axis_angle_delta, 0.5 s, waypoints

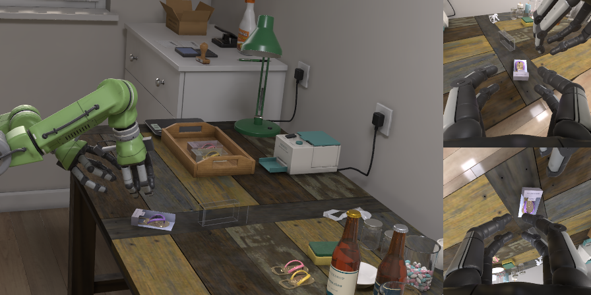R 529 -195 120, 32 5 -95, 38 91 17, 15, tips 18 -16 146, 18 16 147, -18 15 146, -18 -15 146. L 475 -82 107, 78 -43 -45, -48 -88 1, 66, tips 18 41 146, 18 -41 146, -18 -41 146, -18 41 146. Camera 39 -1783 837, 37 86 -34, 93 -36 9

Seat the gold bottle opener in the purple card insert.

done
